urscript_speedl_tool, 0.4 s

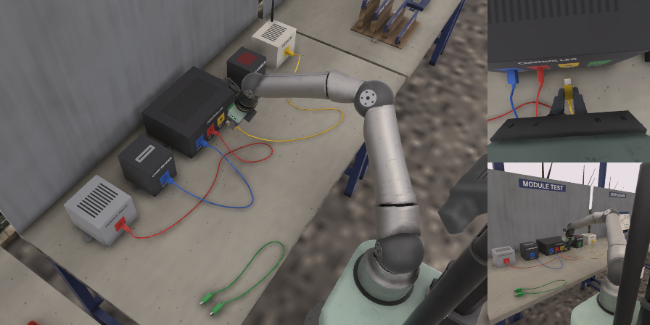R -26 1155 1052, -28 94 18, 55 1 83, 15. Camera 1217, 0 79 61, 100 -1 0

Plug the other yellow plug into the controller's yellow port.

speedl(in_tool([0.017, 0.003, 0.019, 0.00, 0.00, 0.02]), a=5)
rq_move(242)
